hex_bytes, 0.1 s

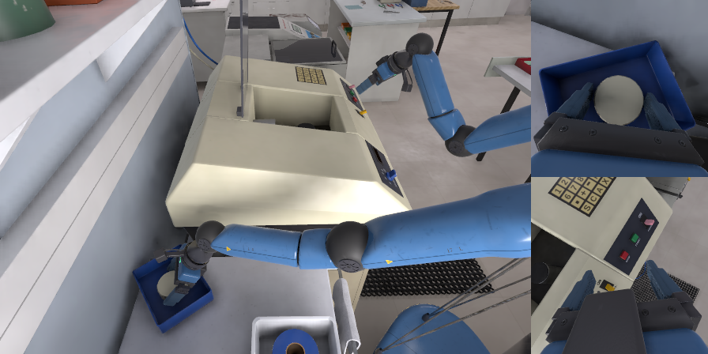R 362 504 1056, -40 77 50, 78 0 62, 94. L -286 754 421, -61 79 -10, -15 0 99, 90. Camera 1672, -3 66 75, 100 4 0

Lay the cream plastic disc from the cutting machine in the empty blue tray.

8008008008008008000008198087D18008008000B9
